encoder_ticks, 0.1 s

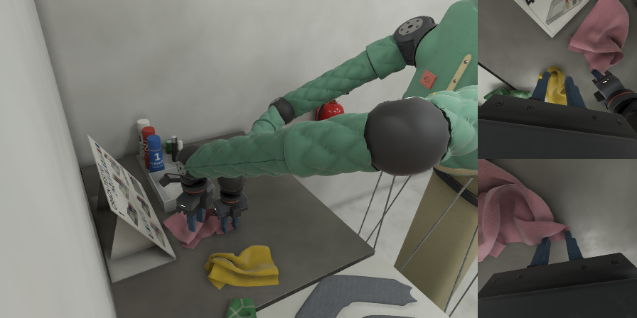R joints 50 23 -70 89 53 -90 -51, 764 -8 14, 0 0 -100, -94 -34 0, 29. L joints 97 24 -123 82 -79 61 -163, 882 105 157, 0 0 -100, -60 -80 0, 32. Torso joints 856. Base. Camera 915 818 838, -17 -82 -55, -98 18 3
2613,2309,1255,3059,2647,1019,1465,29,3154,2322,644,2983,1154,2738,190,32,856,0,0,2048

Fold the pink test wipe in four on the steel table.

2610,2308,1254,3057,2645,1022,1465,26,3155,2323,644,2984,1154,2739,189,32,856,0,0,2048
